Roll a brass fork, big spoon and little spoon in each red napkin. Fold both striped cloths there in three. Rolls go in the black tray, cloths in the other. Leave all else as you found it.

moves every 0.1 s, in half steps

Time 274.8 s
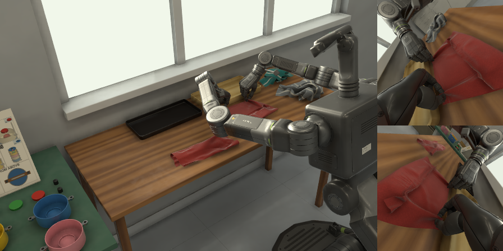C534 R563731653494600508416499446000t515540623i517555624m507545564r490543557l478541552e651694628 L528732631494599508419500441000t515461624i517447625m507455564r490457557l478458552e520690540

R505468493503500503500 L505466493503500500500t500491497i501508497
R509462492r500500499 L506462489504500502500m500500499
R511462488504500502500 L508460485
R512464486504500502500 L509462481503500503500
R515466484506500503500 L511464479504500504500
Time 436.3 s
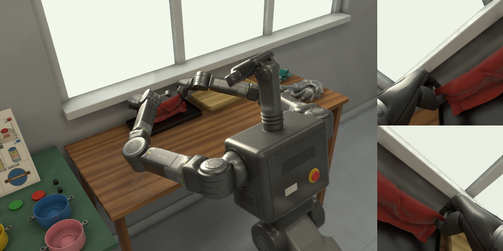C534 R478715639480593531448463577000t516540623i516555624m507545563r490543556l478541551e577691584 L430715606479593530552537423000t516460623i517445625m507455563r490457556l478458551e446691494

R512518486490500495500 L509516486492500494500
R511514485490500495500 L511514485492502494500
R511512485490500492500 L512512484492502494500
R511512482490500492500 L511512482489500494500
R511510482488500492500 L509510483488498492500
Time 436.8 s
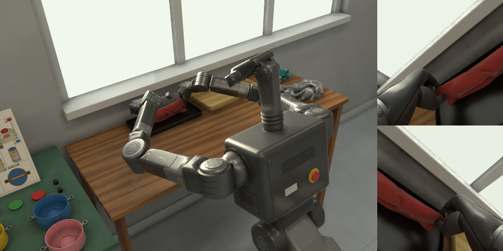C534 R480719636484596524446471579000t516540623i516555624m507545563r490543556l478541551e578692585 L433719603484596524554529421000t516460623i517445625m507455563r490457556l478459551e446692493

R512510484486500491500 L511508485486500491500
R511508485486500491500e492488500 L512508484485500489500
R511508482485500489500 L512508484485500489500
R512508484485500489500 L511508482485500489500
R512508484483500491500 L511508482485500489500
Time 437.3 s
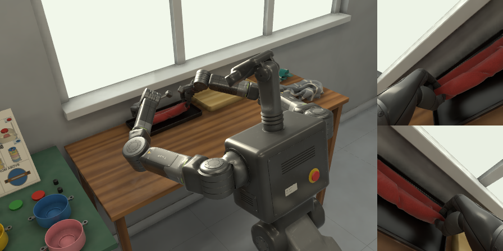C534 R484722631493599510444488582000t516540623i516555624m507545563r490543556l478541551e577690585 L436722598493599510556512418000t516460623i517445624m507455563r490457556l478458551e446691495

R512508484483500491500 L511508482483500491500
R512506484485500489500 L512506484483500491500
R512506484485500489500 L512506484485500489500
R511506485485500489500 L511506485485500489500
R509506486485500489500 L509506486485500489500
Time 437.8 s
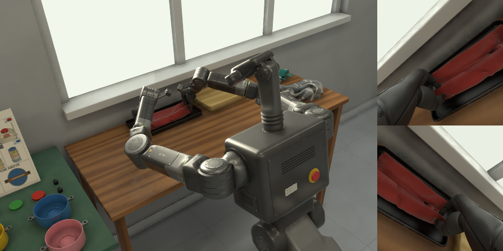C534 R486725627501600498444502583000t516539623i516555624m507545563r490543556l478541551e574689584 L438725595501600498556498417000t516460623i517445624m507455563r490457556l478459551e448690497

R508506488485500489500 L506506489485500489500
R506510492485500489500 L506510492486500491500
R505514493486500491500 L505514493488500492500
R502512496489500494500 L503512497489500494500
R503508497493500495500 L503508497493500495500
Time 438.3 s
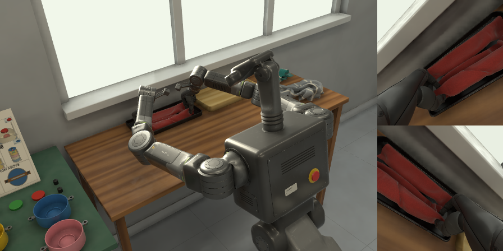C534 R487728625509598485445518582000t516539623i516555624m507545563r490543556l478541551e570688582 L440728593509599486555483418000t516460623i517445624m507455563r490457556l478459551e451688500

L503502497
R503500497
L500498497500500500500
hold
L501498499
hold
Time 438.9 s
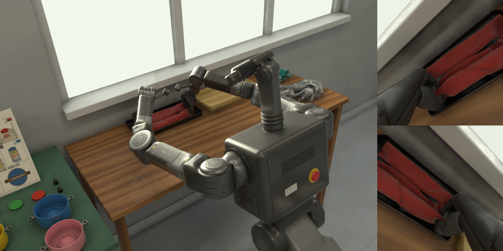C534 R488729625510598485445518581000t516539623i516555624m507545563r490543556l478541551e569688582 L440729592510598485555482419000t516460623i517445624m507455563r490457556l478459551e452688501

R500498500499500499500 L501498499499500499500
R499498501496500498500 L500498500496500498500
R497498503494500497500 L498498504494500497500
R498498504493500495500 L497498506493500495500
R497498506492500494500 L497498506492500494500
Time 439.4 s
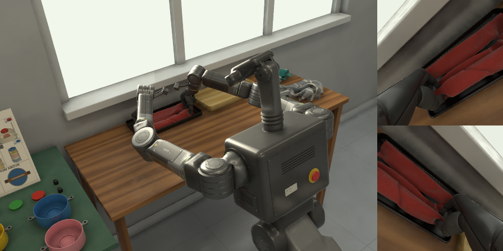C534 R487729626513597481446523581000t516539623i516555624m507545563r490543556l478541551e565686580 L439729593512597481555478419000t516460623i517445624m507455563r490457556l478458551e454687504

R495500507492500494500 L497498506490500492500
R495500507492500494500 L497500506490500492500
R497500506492500494500 L497500506492500494500
R496498504493500495500 L498500504492500497500
R500498500494500497500e414450432 L500498500494500497500
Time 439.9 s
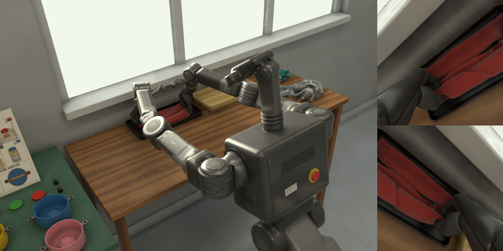C534 R486729628517595474447531579000t516539623i516555624m507545563r490543556l478541551e552680573 L438730595518595474553469421000t516461623i517445624m507455563r490457556l478459551e466680513

R506498495e434460441
Re468482470
hold
hold
hold
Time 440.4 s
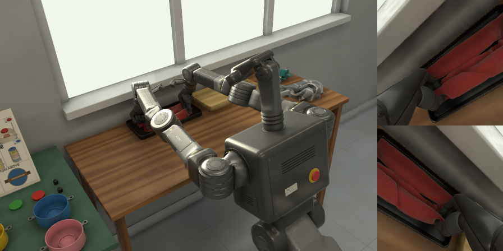C534 R485730628518594473447533578000t516539623i516555624m507545563r490543556l478541551e544674565 L438729596519594473553467422000t516461623i517445624m507455563r490457556l478459551e471677516

L505498493
R506498495
hold
hold
R504496496t501508497m500500501e523520525 Lm499500501
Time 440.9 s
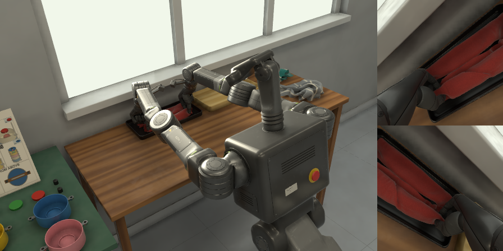C534 R486730628518594473447533578000t516539623i516555624m507545563r490543556l478541551e543674564 L438730596519594473553467422000t516461623i517445624m507455563r490457556l478458551e470678516

Rt500503499i501496499m500499504r500498504l501499503e536528537 L505496493t500497499i500504499m499502503r500502503l500500502
R507496496t499494501i499505501m499499509r500496505 Lt500506501i499495501m500500506r500502507l501503504
R506496492t500491501i499508501m500499506r500498509l500498505 L505494493501500501500t499509501i498491501m500501506r500502508l501502507
R505492490501500501500t500491501i499509501l500499503 Lt500509501m500500505
Rt500491501i499509501m500500502r500501504 L502494490t500509500i499491500m500500502r500501503l500500504
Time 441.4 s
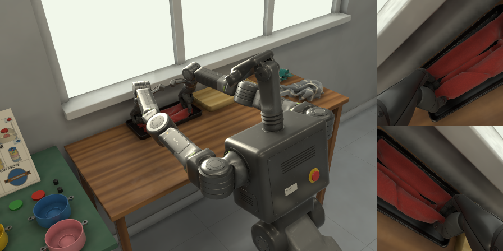C534 R485729628518595473447532578006t515532624i516562625m507544570r490540564l478539556e551679571 L438729595518595473553468422006t515468624i515438625m506456569r490459564l479461557e466680514

R507496493t500496500i500504500r500500502l500500502 Lt500504500i500497500m500500502r500500502
Rt500495500i500505500m500500502 L505496493t500505500i500495500m500500502r500500501
Rm500500502 L505498493501500501500r500500501
Rm500500502l501500502 Lm500500502
Lm500500502
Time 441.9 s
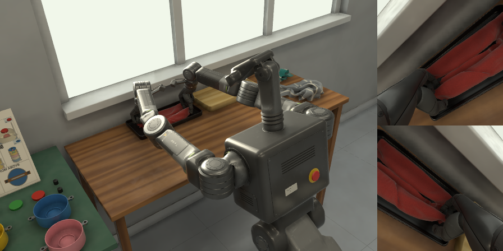C534 R486729628518595473447532579015t515525624i516568625m507544573r490540566l478539558e553680573 L438729595518595474553468422015t515474624i515432625m507456572r490460566l478461559e464681512

Ri499501500
L502496496
hold
hold
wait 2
R505498493 L503498494
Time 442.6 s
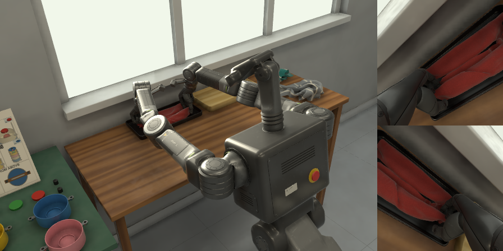C534 R486729628518595473447532578016t515525624i515569625m507544574r490540566l479539559e553680573 L438729595518595474553468422016t515475624i515431625m507456574r490460566l478461559e464681512

L505498493
R506498495
hold
hold
hold
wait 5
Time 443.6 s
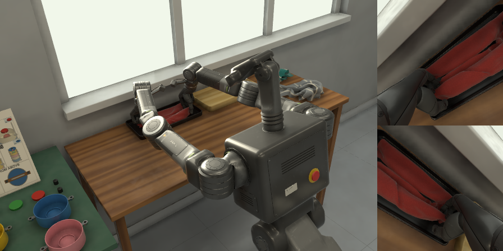C534 R486729627518595473447532578016t515525624i515569625m507544574r490540566l479539559e554680574 L438729595518595474553468422016t515475624i515431625m507456574r490460566l478461559e464681512

R504492496503498500500 L502492493501500501500
R507486496506498503500t500499500i500501500 L500484492503500503500t500501500i500499500
R511476498507500505500 L499476490506498503500
R514470498508500506500t500498500i500502500 L498470491508498506500t500502500i500498500
R513462496510500508500 L499464490511500506500
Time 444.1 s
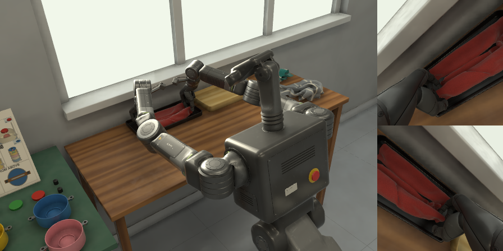C534 R487725627516596478446527579018t515524624i515570625m507544574r490540566l479539559e560682578 L438725594515596477555472421018t515476624i515430625m507456574r490460566l478461559e459682508

R513462494511500506500t500498500i500502500e541498522 L501460486511500506500t500502500i500498500e465496470
R513462488512500508500e544496522 L505460482512500508500e462496464
R516464482512500508500t500498500i500501500 L510462478512500508500t500502500
R520466477511500509500i500501500 L515466475512500508500i500499500
R520468474511500509500t500498500i500501500 L517468474512500508500t500502500i500498500
